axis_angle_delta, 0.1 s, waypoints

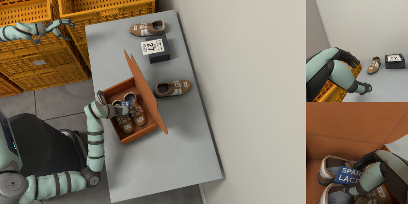R 618 -64 76, 25 32 -91, 80 -60 1, 48, tips 13 9 105, 18 70 105, 3 70 105. L 529 361 194, 58 -42 -70, -81 -38 -45, 53, tips 13 -7 105, 18 -72 105, 3 -72 105. Base. Camera 586 -448 1266, 13 28 -95, 90 -44 0

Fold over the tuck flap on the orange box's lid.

right position: -0.4 -0.9 3.0; gripper: 4.7; thumb: 0.0 0.2 0.0; index: 0.0 -0.1 0.0; middle: 0.1 -0.1 0.0
left position: 0.9 -2.7 1.0; rotation: 0.10 -1.00 -0.01 0.3; gripper: 4.4; thumb: 0.0 -0.4 0.0; index: 0.0 0.5 0.0; middle: 0.0 0.5 0.0
base: 0.0 0.1 0.0
